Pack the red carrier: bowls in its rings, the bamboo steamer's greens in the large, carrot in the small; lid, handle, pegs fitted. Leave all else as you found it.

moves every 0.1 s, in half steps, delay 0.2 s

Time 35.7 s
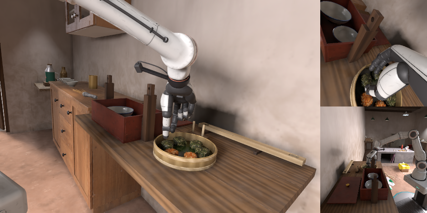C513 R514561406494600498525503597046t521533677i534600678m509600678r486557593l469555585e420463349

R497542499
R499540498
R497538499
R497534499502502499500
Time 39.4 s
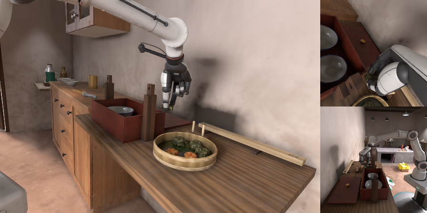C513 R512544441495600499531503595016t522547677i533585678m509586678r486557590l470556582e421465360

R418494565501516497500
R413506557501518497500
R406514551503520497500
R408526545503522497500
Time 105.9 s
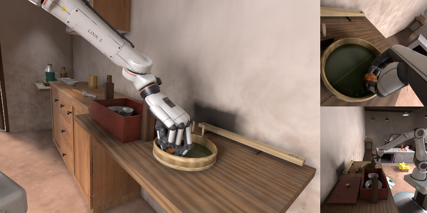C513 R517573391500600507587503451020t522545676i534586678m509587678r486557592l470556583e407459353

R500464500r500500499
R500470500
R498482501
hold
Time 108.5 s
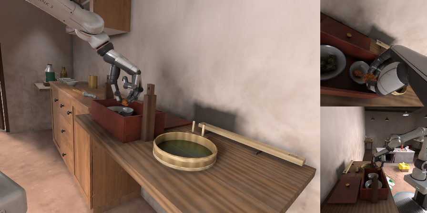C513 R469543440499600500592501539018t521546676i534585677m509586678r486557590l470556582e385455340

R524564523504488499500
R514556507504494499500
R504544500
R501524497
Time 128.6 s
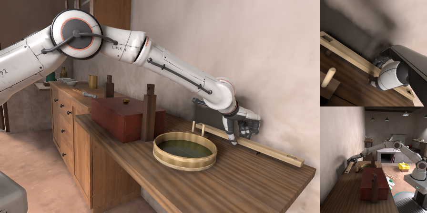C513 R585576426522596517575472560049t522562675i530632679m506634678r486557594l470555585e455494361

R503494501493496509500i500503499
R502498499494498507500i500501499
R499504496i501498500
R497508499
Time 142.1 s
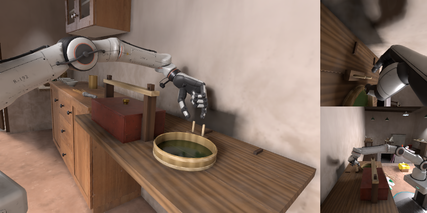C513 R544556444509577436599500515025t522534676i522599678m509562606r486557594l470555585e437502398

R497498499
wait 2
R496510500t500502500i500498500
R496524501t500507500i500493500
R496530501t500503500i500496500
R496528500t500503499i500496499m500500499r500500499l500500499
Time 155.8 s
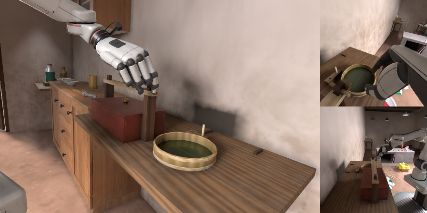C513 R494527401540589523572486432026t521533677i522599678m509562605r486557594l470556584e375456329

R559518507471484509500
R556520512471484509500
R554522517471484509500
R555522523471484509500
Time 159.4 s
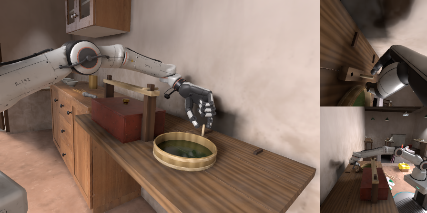C513 R552563434511569429599500515014t521541676i522590678m509562606r486557594l470556585e441505397

Ri499500500m500501500
Rt500504500i500496500m500501500
Rt500504500m500500501l501500500
Ri500496500
Rt499504500i500496500
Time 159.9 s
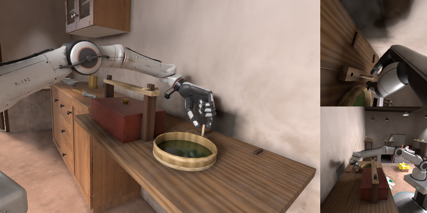C513 R552563434511569429599500515009t522544676i522587678m509562605r486557594l469556584e441505397

Ri500496500m500500499
Rt500504500i501496500
Rt500504500i500496500
Rt500504500i500496500
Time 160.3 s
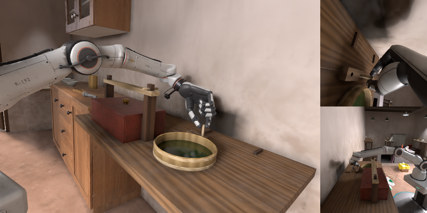C513 R552563434511569429599500515001t521550676i523582678m509562606r486557594l470556584e441505397

Rt500502499i500497499
Rt501507498i501492497m500500496r500501497l500500497
Rt502512496i502488495r500500496l501500496
Ri502489496m500500495r500500496l501501496
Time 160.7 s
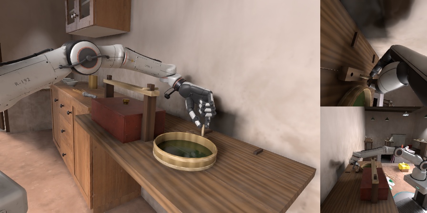C513 R552563434511569429599500515000t521551677i523579679m509562605r486557594l470556584e441505397

Rt501513496i502489496m500500495r500500496l501501496
Rr500500496
Rm500500496r500501496l500501497
Rm500500496r500501496l500501497
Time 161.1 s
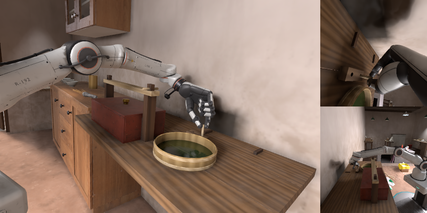C513 R552563434511569429599500515000t521552676i523578678m509562599r486557589l470557579e441505397

hold
R497496499m500500496r499501496l500501497
hold
R497496499m500501496r500501497l500501498
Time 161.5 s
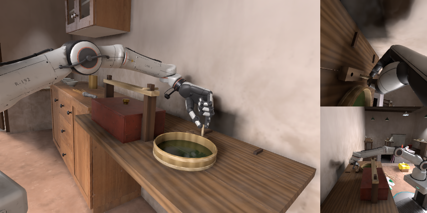C513 R552563434511569429599500515000t521552676i523578678m509562594r486558584l470558576e441505397

Rr500502498
hold
hold
R497476499
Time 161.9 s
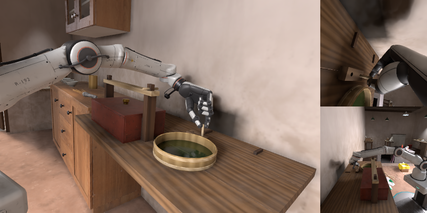C513 R552563434511569429599500515000t521552676i523578678m509564590r486560580l469559573e440505397

R496452500
R489438504506502498500
R477440513509506496500
R451440528515510494500
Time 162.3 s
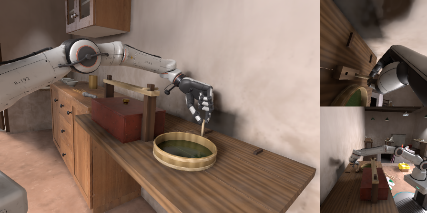C513 R551556434511570429599500515000t521552676i523578678m509564590r486560580l469559573e440504397

R428442542520512492500
R411444542525514488500
R409448536528516489500
R409450530528516489500t503512497r499501499
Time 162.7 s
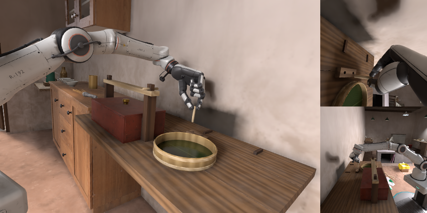C513 R540544442510578439599492507000t520552676i523578678m509564590r486560580l469559573e434496396

R407454526529518491500
R404454523529518491500
R407456520530518490500
R408458518530518488500
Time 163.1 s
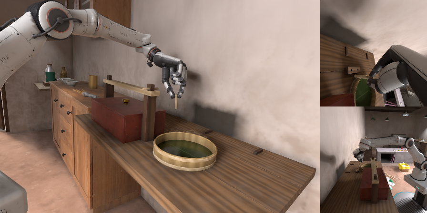C513 R520534450512589456598483492000t521552676i523578678m509564590r485560579l469559573e421482392

R409460515529518491500
R411466514529518491500
R411468514529518491500
R409468515530518490500
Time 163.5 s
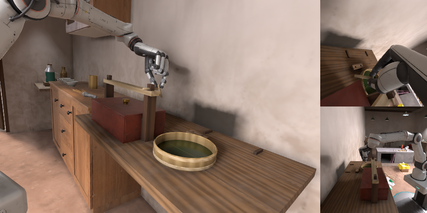C513 R500526455516595475594477475000t521552676i523578678m509564590r485560579l469559573e409471384

R409470515530516490500
R406474514528516489500
R406478514529518491500
R405482516529518491500
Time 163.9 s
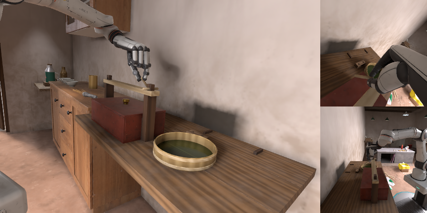C513 R481520460524597495588476458000t521552676i523578678m509564590r485560579l469559573e399464376

R405484516529518491500
R402490518530516490500
R400494521530516490500
R399500523529516491500
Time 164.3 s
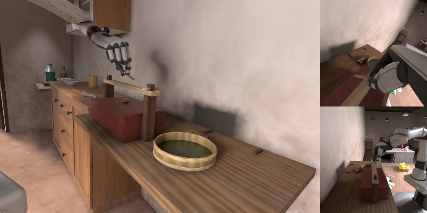C513 R460516465533593513579480442000t521552676i523578678m509564590r485560579l469559573e391461370

R397506528529516491500
R399514532528516489500t503512496i501490497
R400522536526516490500
R402534539527516491500
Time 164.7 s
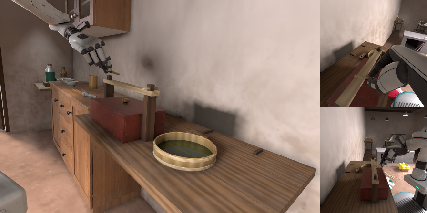C513 R439515471544585529569488429000t521552676i523578678m509564590r485560579l469559573e385460369

R411542542525514492500
R431542536519510494500i502488496
R452536530514506497500
R478520515508502499500
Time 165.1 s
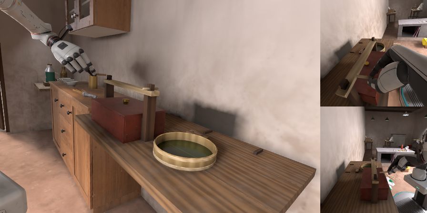C513 R419523481555574538560497420000t521553676i523579678m509564589r485560579l469559573e379464378

R493506505
hold
hold
hold
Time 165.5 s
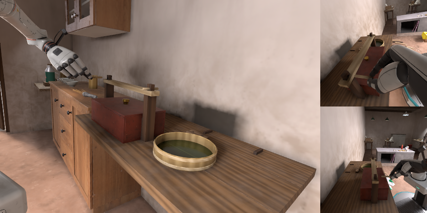C513 R414526484557572540558500418000t521553676i523579678m509564589r485560579l469559573e376467383

hold
R503498497
R504498499
hold
hold
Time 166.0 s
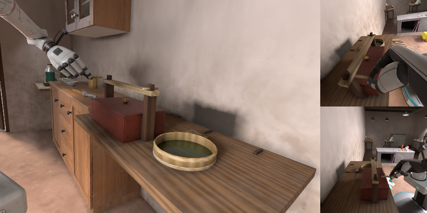C513 R414526484557572540558500419000t521553676i523579678m509564589r485560579l469559573e376466383

hold
R506500504
R513502510500502500500
R516504513
R515504511
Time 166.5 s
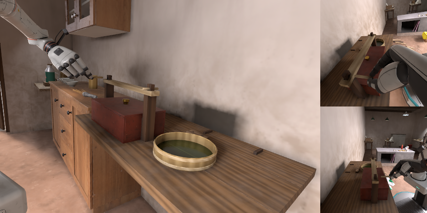C513 R415526485557572540558500419000t521553676i523579678m509564589r485560579l469559573e376467383

R514504509
R514504507
R513502506
R510498503
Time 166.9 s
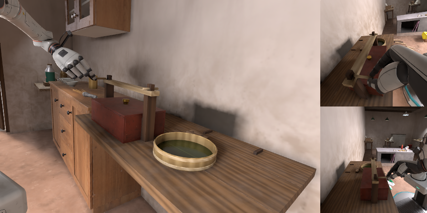C513 R418528488557572540557500418000t521553676i523579678m509564589r485560579l469559573e377469387

R504496500
hold
hold
hold
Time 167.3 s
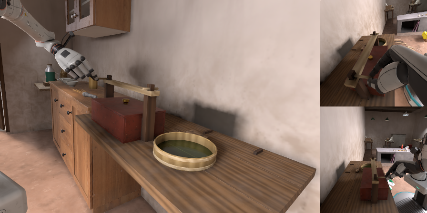C513 R420528489557572540557500418000t521553676i523579678m509564589r485560579l469559573e377469388

R501498497
R502498499
R505496502499500503500
R511496506498500505500
R516498509
R520498511500500500500
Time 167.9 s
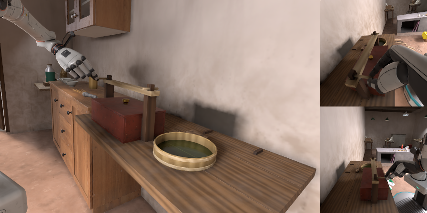C513 R421528490556573539557500418000t521553676i523579678m509564589r485560579l469559573e377469388

R523498514
R524498516
R520498513
R517498510
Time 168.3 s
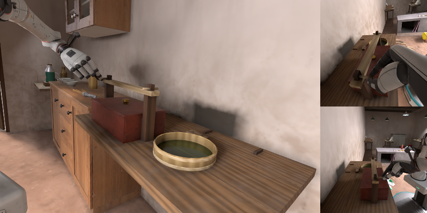C513 R426528494556574539557500418000t521553676i523579678m509564589r485560579l469559573e379472392

R514498507
R509498505
hold
R501498497
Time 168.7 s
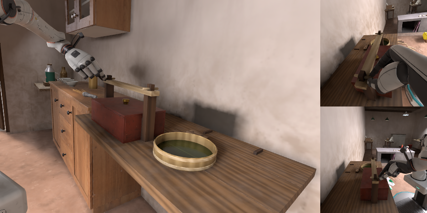C513 R428528496556574539557500418000t521553676i523579678m509564589r485560579l469559573e380473393

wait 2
Rt502505499i501494498
Rt500501500i500499500
Rt500499500i500501500
Rt500499500i500502500
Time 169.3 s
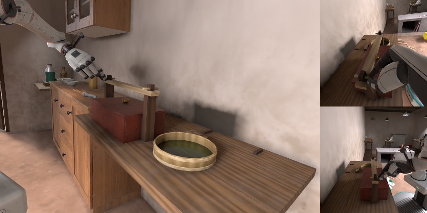C513 R428528496556573539558500418000t521553676i523579678m509564589r485560579l469559573e380473394

Rt501498500i500502500
Rt501497500i500503500
Rt501490500i499509499m500498504r500500504l501498503
Rt501482500i498514500m500496506r500498505l501497505
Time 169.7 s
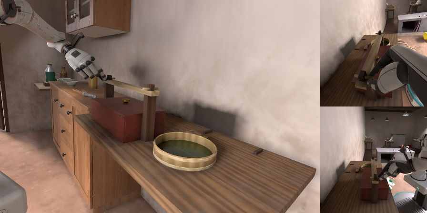C513 R428528496556573539558500418001t520551676i523582678m509564589r485560579l469559573e380473394

Rt501478500i498515500m500499509r500497510l501498508
Rt502481499i499509500m500500506l500499505
Rt501492500m500500504r500500505
Rt500504501m499500503r500500503l501500502
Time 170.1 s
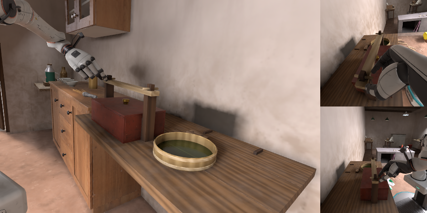C513 R428528496556573539558500418027t521531676i521597678m509561598r486558588l469556580e380473393

R491492488t499507501m499500503r500500503l501500502
R475480476t500506500m500500503l501500502
R466454468t500503500m500500503r500500502l501500502
R469428471m500501503
